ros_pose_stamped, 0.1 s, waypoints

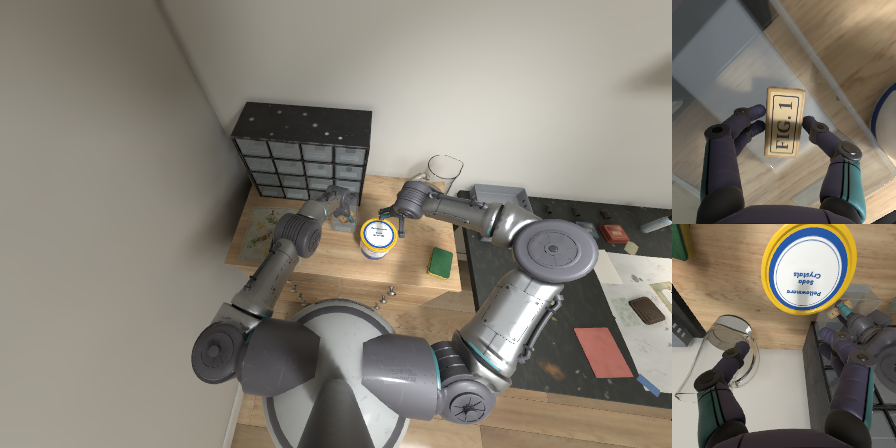R 383 -117 1008, 34 0 -94, -13 99 -4, 58, tips 0 -35 96, 8 34 97, -8 35 97. L 466 16 832, 18 -18 -97, -70 -71 0, 29, tips 0 20 96, 8 -20 96, -8 -20 96. Camera 45 7 1560, 47 5 -88, 12 -99 0
right_pose: {position: {x: 0.3828, y: -0.1170, z: 1.0076}, orientation: {x: -0.066, y: 0.983, z: -0.010, w: 0.173}}
right_gripper: {position: 0.0579}
right_thumb: {thumb_x: 0.0000, thumb_y: -0.0350, thumb_z: 0.0960}
right_index: {index_x: 0.0076, index_y: 0.0338, index_z: 0.0967}
right_middle: {middle_x: -0.0076, middle_y: 0.0345, middle_z: 0.0968}
left_pose: {position: {x: 0.4658, y: 0.0164, z: 0.8322}, orientation: {x: 0.917, y: -0.378, z: 0.121, w: 0.051}}
left_gripper: {position: 0.0293}
left_thumb: {thumb_x: 0.0000, thumb_y: 0.0204, thumb_z: 0.0958}
left_index: {index_x: 0.0076, index_y: -0.0202, index_z: 0.0964}
left_middle: {middle_x: -0.0076, middle_y: -0.0202, middle_z: 0.0963}

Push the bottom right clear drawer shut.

right_pose: {position: {x: 0.3826, y: -0.1170, z: 1.0080}, orientation: {x: -0.066, y: 0.983, z: -0.010, w: 0.173}}
right_gripper: {position: 0.0588}
right_thumb: {thumb_x: 0.0000, thumb_y: -0.0354, thumb_z: 0.0960}
right_index: {index_x: 0.0076, index_y: 0.0337, index_z: 0.0969}
right_middle: {middle_x: -0.0076, middle_y: 0.0358, middle_z: 0.0968}
left_pose: {position: {x: 0.4661, y: 0.0162, z: 0.8409}, orientation: {x: 0.915, y: -0.381, z: 0.121, w: 0.052}}
left_gripper: {position: 0.0307}
left_thumb: {thumb_x: 0.0000, thumb_y: 0.0212, thumb_z: 0.0958}
left_index: {index_x: 0.0076, index_y: -0.0209, index_z: 0.0964}
left_middle: {middle_x: -0.0076, middle_y: -0.0209, middle_z: 0.0963}
